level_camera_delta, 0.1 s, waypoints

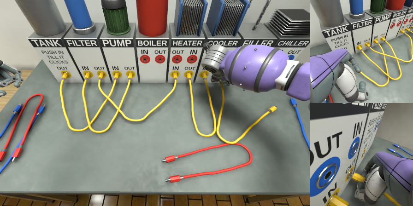R 288 458 483, -3 94 33, 99 0 10, 4, tips 18 32 107, 18 57 108, 6 45 63, -10 43 55. L -402 309 282, 41 87 -26, -18 -21 -96, 16, tips 17 -25 106, 17 -69 108, 6 -43 74, -10 -40 66. Base. Head 0 52. Camera 501, 0 79 62, 100 0 0

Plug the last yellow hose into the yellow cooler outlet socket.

R494499512500501501496t504527482i506476480m500500499r500501500 L500500501500499500501t500500500i500500500m500500500r500500500 B500500500 E501500
